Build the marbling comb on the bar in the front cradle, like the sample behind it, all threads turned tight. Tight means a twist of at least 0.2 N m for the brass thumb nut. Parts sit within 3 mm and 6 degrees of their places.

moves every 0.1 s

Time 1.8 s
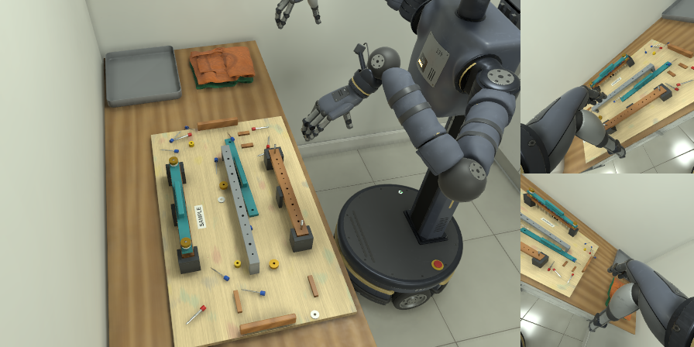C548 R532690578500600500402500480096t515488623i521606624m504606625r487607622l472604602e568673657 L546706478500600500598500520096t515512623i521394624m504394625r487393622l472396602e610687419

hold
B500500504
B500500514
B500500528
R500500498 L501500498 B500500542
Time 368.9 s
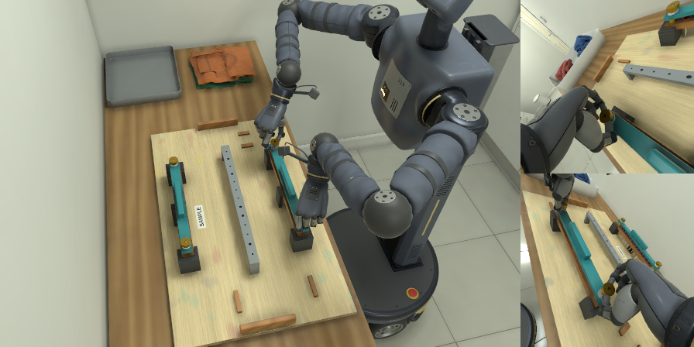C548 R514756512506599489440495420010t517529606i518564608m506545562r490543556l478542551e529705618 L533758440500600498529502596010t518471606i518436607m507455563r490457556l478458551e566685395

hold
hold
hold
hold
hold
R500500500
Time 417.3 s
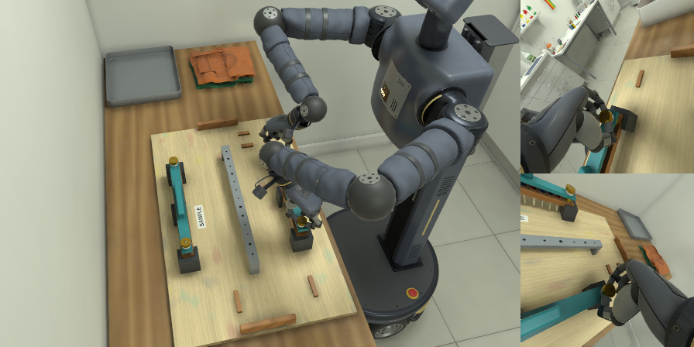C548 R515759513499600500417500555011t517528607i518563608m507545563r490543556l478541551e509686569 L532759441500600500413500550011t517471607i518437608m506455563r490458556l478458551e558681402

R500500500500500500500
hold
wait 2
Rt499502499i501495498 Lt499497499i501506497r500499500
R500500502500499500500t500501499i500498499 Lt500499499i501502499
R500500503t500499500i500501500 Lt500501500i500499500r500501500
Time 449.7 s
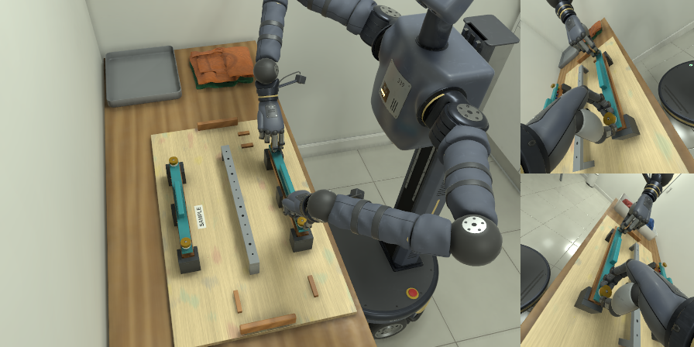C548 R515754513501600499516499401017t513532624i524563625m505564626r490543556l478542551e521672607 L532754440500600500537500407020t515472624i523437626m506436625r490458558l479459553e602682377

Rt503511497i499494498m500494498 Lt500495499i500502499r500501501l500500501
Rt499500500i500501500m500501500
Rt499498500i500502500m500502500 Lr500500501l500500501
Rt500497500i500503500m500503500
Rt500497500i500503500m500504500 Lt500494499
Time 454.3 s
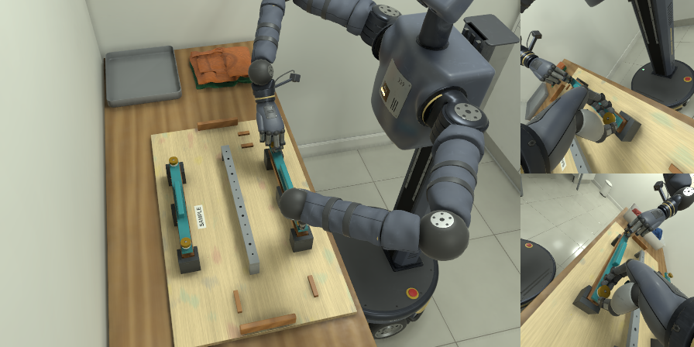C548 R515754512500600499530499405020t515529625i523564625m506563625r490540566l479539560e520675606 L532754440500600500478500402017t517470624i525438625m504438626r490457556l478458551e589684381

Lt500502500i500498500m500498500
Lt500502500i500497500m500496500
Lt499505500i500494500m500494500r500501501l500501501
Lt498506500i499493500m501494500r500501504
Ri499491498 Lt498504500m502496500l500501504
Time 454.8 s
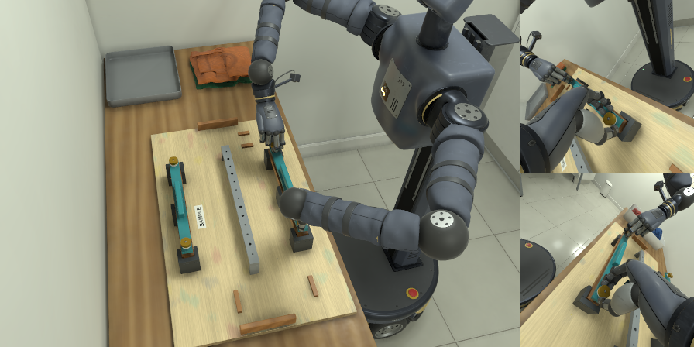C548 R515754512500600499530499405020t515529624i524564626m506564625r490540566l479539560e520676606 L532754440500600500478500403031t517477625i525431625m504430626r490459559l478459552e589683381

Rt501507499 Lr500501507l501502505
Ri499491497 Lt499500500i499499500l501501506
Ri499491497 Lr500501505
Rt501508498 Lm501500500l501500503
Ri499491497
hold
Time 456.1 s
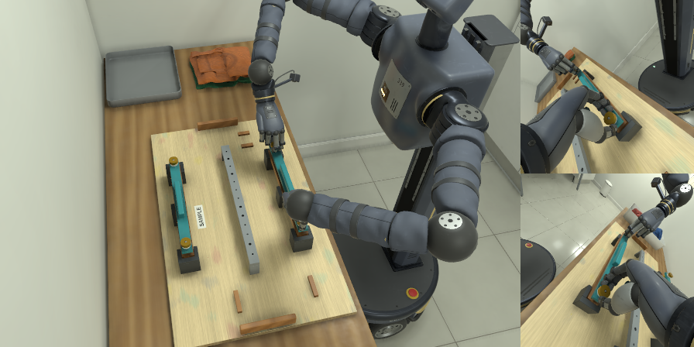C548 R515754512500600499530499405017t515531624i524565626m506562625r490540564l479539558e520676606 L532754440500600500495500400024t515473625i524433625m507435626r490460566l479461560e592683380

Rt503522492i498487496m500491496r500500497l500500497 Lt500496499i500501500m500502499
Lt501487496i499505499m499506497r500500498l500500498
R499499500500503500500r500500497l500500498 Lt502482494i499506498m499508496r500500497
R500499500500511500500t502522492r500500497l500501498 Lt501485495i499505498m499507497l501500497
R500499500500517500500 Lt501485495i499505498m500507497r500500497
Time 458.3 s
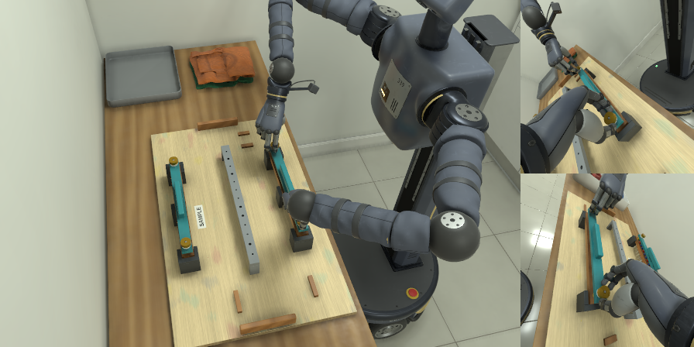C548 R514754512500600500470500404023t511527624i524567625m505565625r490543556l478541551e522676610 L532754440500600500498500400020t515471624i523436625m506437625r490457556l478458551e593682380

Rt503495500m501504500r500498506l500499503 Lt501486496i500504499m500506497
Rt502499500m501502500r500499504l501498504
Rr500498504l501498503
Rr500498503l501499503 Lt501485496i499505499
Rr500499503 Lm500507498
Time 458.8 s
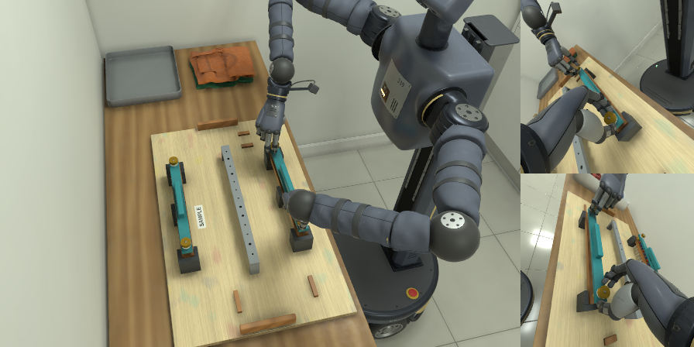C548 R514754512500600500470500405033t514522624i524570625m506570625r490540562l479539557e522676610 L532754440500600500498500400020t515471624i523436625m506437625r490457556l478458551e593682380

Rl500500502
Rr500500502
Rr500501502 Lt501487496i500504498m500506497
Lt501488497i500503499m500505498
hold
Rt501504500i500495500m500496500 Lt501482495i499506499m500508497r500500501
R500500501 Lt502473489i498511496m499513494
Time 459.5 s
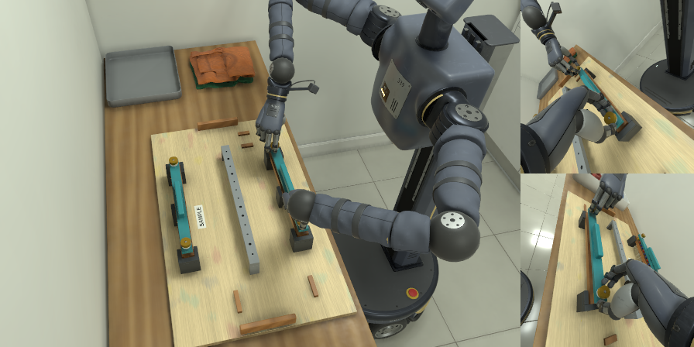C548 R514754512500600500470500405029t515524624i524568625m506568625r490540566l478538559e522676610 L532754440500600500498500400019t515470624i523436625m506437625r490457556l478458551e593682380

R500501502t501503501i500495500m500496500 Lt502471489i498512496
Rt500503501i500496500m500496500 Lt503470488i498513496m499515494
Rt500503500 Lr500500499
Rt500501500i499498500m501500500 Li499513496
Rt501506498i499496499m500498499r500500499l501501499 L500499501500503500500
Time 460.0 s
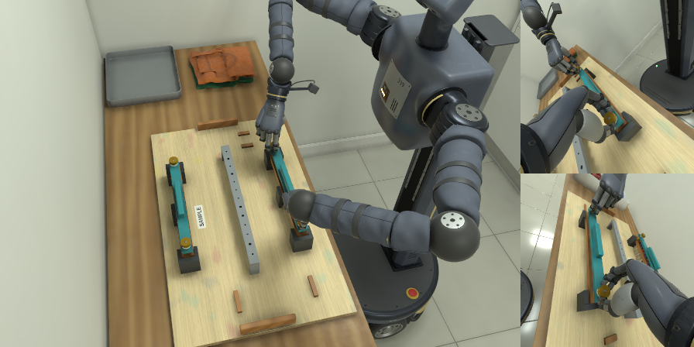C548 R514754513500600500470500405022t515528624i524565626m506564625r490540566l478538559e522676611 L532754440500600500498500400018t515470624i523437625m505437625r490457556l478458551e593682380

Rt501507498i499495498r500500497l501501497 L500500501500511500500
Rt500505499i499496499 L500500500500517500500t502473489i498511496m500513494
Rt500507498i499494498m500497499r500500497 L500499500500520500500t502472489i498512496
Rt501510498i499492498m500495499r500500497l500500498 L501499500500521500500t502473490
Rt501512497i499491498l500500498 L501500500500521500500t502472489i498515495m500513494
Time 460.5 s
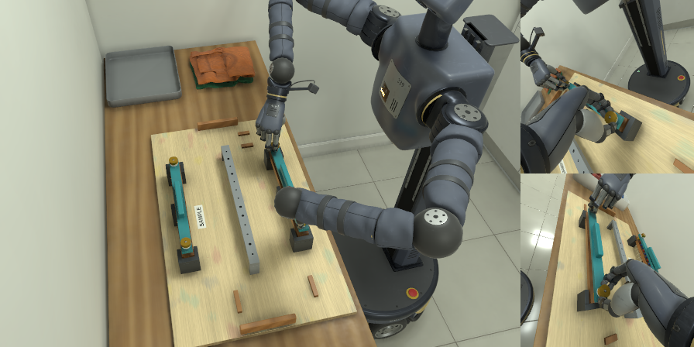C548 R515754513500600499470500404019t515530624i524564625m506563624r490540562l479539556e522676611 L531754441500600500469500405017t516469624i523435625m505439625r490457556l478458551e586683382

Rt501513496i499490497m500495498r500500497l500501498 L501500500500520500500
Rt501513496r500500497l501501498 L501500500499521500500e482499509
Rt501512497i498492498l500501498 L501500500499518500500t499472489m500511495
Rt501510497m499496499r500501497l500501498 L501500499
Rt501509498i498493498m499497499 L501500499500503499500
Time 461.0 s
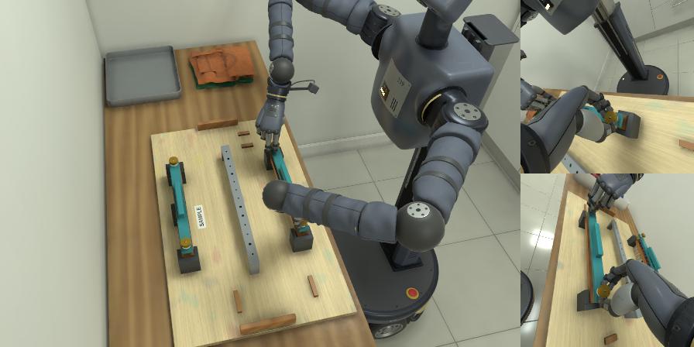C548 R514754513500600499470499404018t515530624i524565626m506563625r490541558l479541552e522676611 L531754441499600500442500419016t518468624i523435625m506440625r490457556l478458551e579683386

Rt501508498l500501499
Rm500497499r499501499l500501499
Rt501508498i499493498 L500500500500500500500
Rr499501499 Lt497472488i498517494
hold
hold
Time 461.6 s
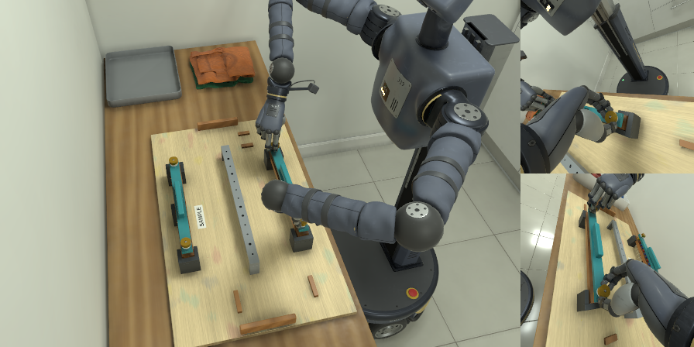C548 R514754513500600499470500404019t515530624i524564626m506563625r490542556l478542551e522676611 L531754441500600501442500419016t517468624i523435625m506440625r490457556l478458551e578684386

Rt500506498i499494498m500498499r500501500 Lt497480493i499512496m500508497
Rt500504499i499495499m500499500 Lt500494498i500504499m500502499
Rt500505499i499494499r500501501l500499501 Lt501501500i500499500m500499500
Rt500508498i499493498m500497499 Lt501502500i500498500m500498500
Rt501510498i499492498m500496498 Lt500503500i500497500m500497500
Rt501509498r500500499l501500499 Lt500504500i500496500m500495500r500500501
Rt501508498i499493498m500497499 Lt498506500i500495500m500491500r500501502l500501501
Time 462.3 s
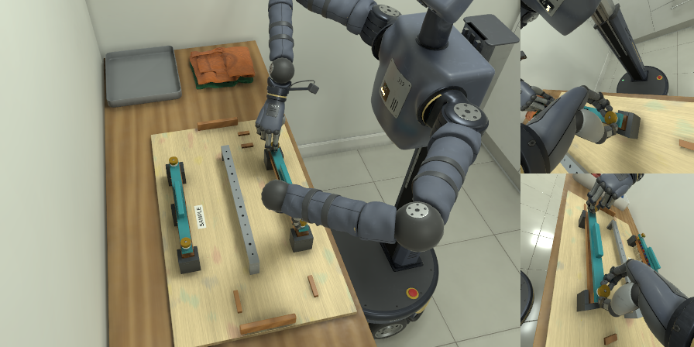C548 R514754513500600500470500405019t515530624i524564626m506563625r490543557l478541552e522676611 L531754441500600501441500419024t518473624i523431625m506436625r490457556l478458551e578684386

Rt500504499i499495499m500499500 Li501498500r500502506l501502505
Rr500500501l500500501 Lm501496500r500501504l500501504
Rt500503500 Lt499501500r500501507l500501503
Rt501503499r500499502l501500502 Lr500501505l501502503
Rm500499499r500499502l501499502 Lr500502503
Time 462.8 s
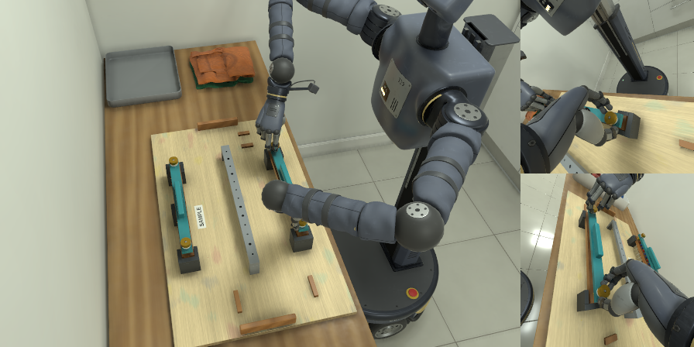C548 R514754513500600499470500405020t515529624i524564626m506563625r490543557l478541552e522676611 L531754441500600501441500419033t516477624i524429625m507429625r490459564l478461556e578684386

Rt501503499i499496499 Lr500500502l501501502
Rr500500502l500499502 Ll500500501
Rt500504499i499495498r500500501l500500501
Rt500506499m500498500r500500499l500501500 Ll500499501
Rt500507498i499494498l500501498
Rt501511497i499492498m500496498r500501498 Lt499496500i500505500m500505500l500499501
Rt502518495i498488497m500492497 L502500499
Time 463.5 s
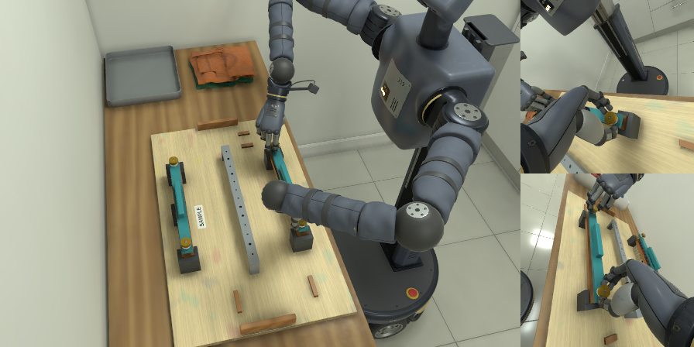C548 R514754513500600500470500405019t515530624i524564625m506563625r490542558l478541553e522676611 L531754441500600501441500419032t515477624i524430625m507430625r490459566l479461559e578684386

Rt502519494i498487496m500492496r500501498 L503500499t500496500i500505500
R500499500t502519494i498486496m499491497l501501499 Lt500496500i500504500m500504500
Rt502519494
Lt500501500i500501500m499500500
R500499500500502500500r500500499l500500499 Lt501490497i499505498m499504498r500500498l500500499
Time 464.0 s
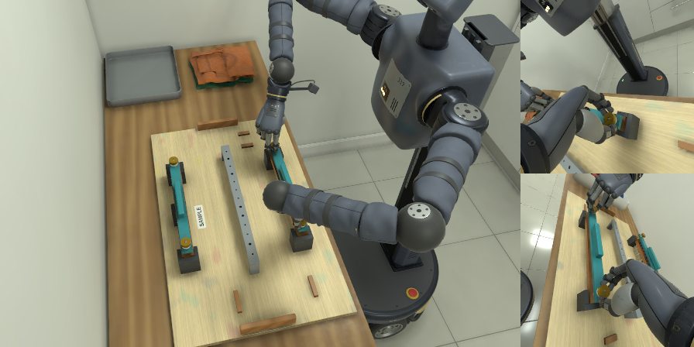C548 R514754513500600499470500405017t514531624i525563626m506562625r490543557l479542551e522676610 L532754440500600501441500419022t515473624i524436626m506435625r490459566l479461559e579684386

R500500500500510500500 Lt502481494i499509497m499508496r500500497l500500497
R500500500500517500500 Lt502483495m500508497l501500497
R500499501500520500500t504520493 Lr500500497
R500499501500521500500t506522493m500491496 Lt501486496r500500497l501499498
R500500500500521500500t508524491i496485495m500489495 Ll500500498
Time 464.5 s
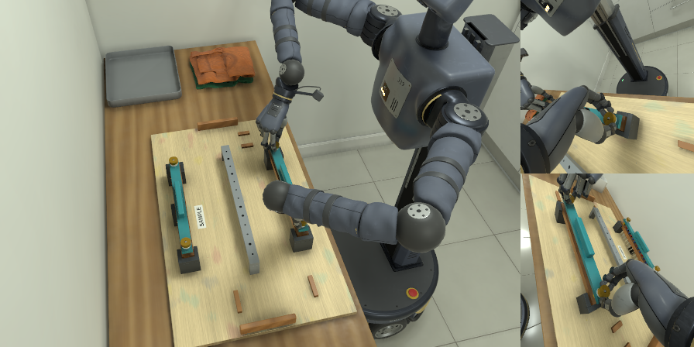C548 R514754513500600499445500417016t511531624i525563626m506562625r490543556l478542551e522681610 L532754440500600501441500419019t515470624i524437625m506436624r491459562l479461556e579684386

R500500500500521500500t508527490i496484494m500488494 Lt501487496r500500497l500500498
R500499500500520500500t509529488i496483493m500487494e493505486 Li498506498m500506498l500500498
R500499500500519500500m500488494 Lt501488497r499500497l500499498
R500499500500512500500t510529488 Lm500505498l500499498
Lt501489497r500499498l500499498
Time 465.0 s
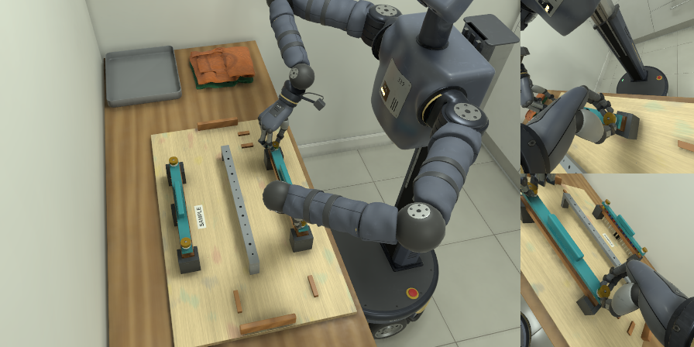C548 R514754513500600499421500439016t510531624i525562625m506561624r490543556l478542551e519685606 L532754440500600501441500419019t515471624i523437625m506436624r490460558l479459552e579684386

Li499505499r500499498
Rt512529488 Lm500505499l500499499
Rt509521493i497488496m499491496
Rt503506499i499496499m500497499 Lt501489497r500498499
Rt500499500i500501500m500501500 Lt501490497m500504498
Rt500498500i500502500m501502500 Lt501491498
Rt500498500i500504500m500503500 Li500505499
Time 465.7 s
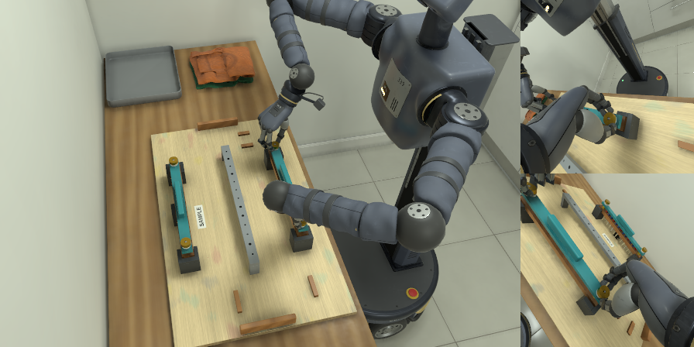C548 R514754513500600499421500439021t510528624i525564626m506563625r490543556l478542551e518685605 L532754440500600501441500419019t515471624i523437625m506436625r490457556l478458551e579684386

Rt501497500i500505500m500504500r500500501 Lt500492498m500504499
Rt503494500i499507500m500507500r500497503l500499501 Lt500491498
Rt504495500i499504500r500498506l501498505
Rr500499504l500498504 Lt500492498i499503499m500503499
Rm500501501r500500503l501499506
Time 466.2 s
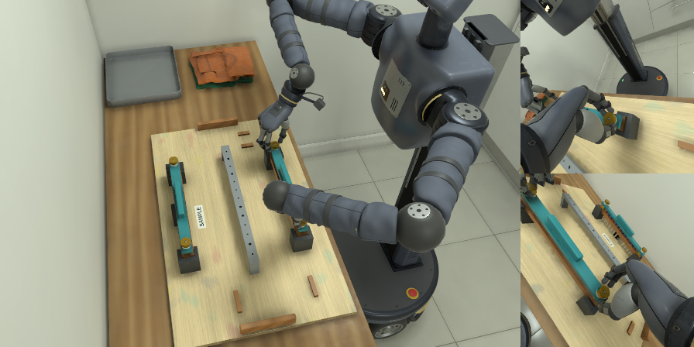C548 R514754513500600499421500439033t514522624i524571626m506571625r490541561l478540555e518685605 L532754440500600501441500419019t515471624i524437625m506436625r490457556l478458551e579684386

Rr500500502l500499504 Lt500493498
Rt501500501l501499504
Rr500500502l500500502
Rt501501500r500500502
Rr500500502
Rr500500502 Lt501492498
hold
R500500500500499500500t500504500i500494500m500494500 Lt501489497i499505498m500505498
